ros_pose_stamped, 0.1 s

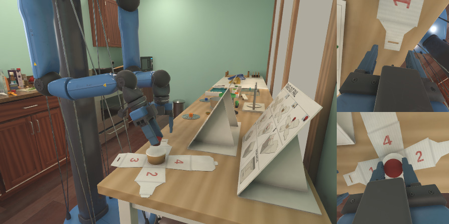R 462 -84 92, 43 14 -89, 32 -95 0, 42. L 374 76 56, 1 0 -100, -88 -47 -1, 66. Base. Camera 870 -608 376, -54 80 -27, 83 56 -2
right_pose: {position: {x: 0.4620, y: -0.0839, z: 0.0919}, orientation: {x: -0.959, y: -0.159, z: -0.230, w: 0.037}}
right_gripper: {position: 0.0415}
left_pose: {position: {x: 0.3737, y: 0.0765, z: 0.0559}, orientation: {x: -0.857, y: 0.515, z: -0.005, w: 0.001}}
left_gripper: {position: 0.0660}
base: {forward: 0.0000, left: 0.0000, turn_left: 0.000}

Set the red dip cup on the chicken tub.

right_pose: {position: {x: 0.4609, y: -0.0833, z: 0.0746}, orientation: {x: -0.959, y: -0.159, z: -0.231, w: 0.037}}
right_gripper: {position: 0.0315}
left_pose: {position: {x: 0.3739, y: 0.0765, z: 0.0558}, orientation: {x: -0.857, y: 0.515, z: -0.005, w: 0.001}}
base: {forward: 0.0001, left: -0.0001, turn_left: 0.000}
